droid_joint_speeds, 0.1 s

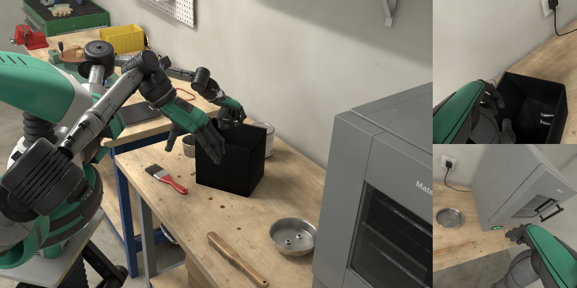R joints 138 19 -88 102 -81 93 -97, 362 48 456, 0 0 -100, 100 0 0, 96, tips 15 -12 123, 21 106 124, 4 106 125, -13 107 122, -28 104 102. L joints 55 119 -62 114 77 -51 53, 346 577 219, 4 -6 -100, -74 -67 1, 12, tips 17 -28 107, 18 -66 108, 7 -44 73, -10 -40 62, -21 -40 58. Torso joints 363. Camera 610 -804 1014, -19 83 -52, 97 23 0

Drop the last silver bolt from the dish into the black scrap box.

[0.00, 0.00, 0.00, 0.00, 0.00, 0.00, 0.00, 0.00, 0.000, 0.000, 0.000, 0.000, 0.000, 0.000, 0.000, 0.000, 0.000, 0.000, 0.000, 0.000, 0.000, 0.000, 0.000, 0.13, 0.27, 0.28, 0.26, 0.29, -0.31, -0.08, 0.71, -0.008, 0.014, 0.003, -0.006, -0.015, 0.000, 0.000, 0.000, 0.000, 0.000, 0.001, 0.013, 0.000, 0.000, 0.000, 0.000]
